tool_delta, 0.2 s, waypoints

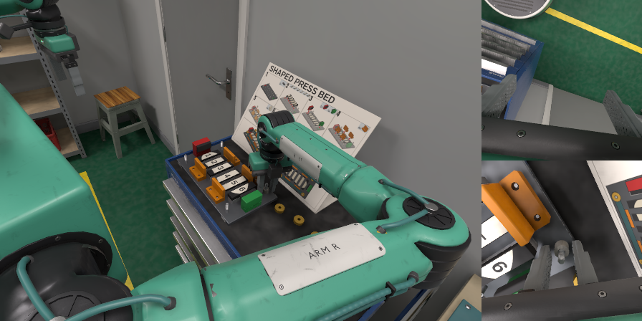R 101 560 548, -1 100 -1, 97 1 25, 27. L -428 318 665, 0 100 0, -73 0 69, 110. Base. Camera 593, 3 64 76, 100 -5 0

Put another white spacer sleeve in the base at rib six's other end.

R491501474500500499500 L500500500500500500500 B500500500
